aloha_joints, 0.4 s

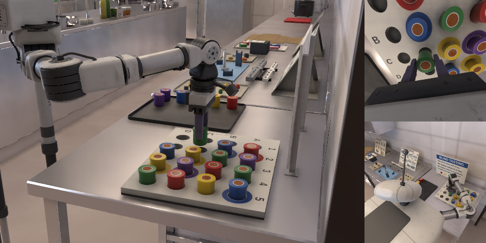R joints 50 93 -84 103 -85 96 -128, 741 11 76, -1 0 -100, 2 -100 0, 42. Torso joints 639. Base. Camera 1018 -999 487, -29 89 -34, 95 32 2
[0.875, 1.621, -1.460, 1.790, -1.492, 1.670, -2.242, 0.38, 0.639, 0.000, 0.000, 0.000]

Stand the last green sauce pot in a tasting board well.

[0.877, 1.606, -1.479, 1.796, -1.512, 1.653, -2.241, 0.29, 0.639, 0.000, 0.000, 0.000]
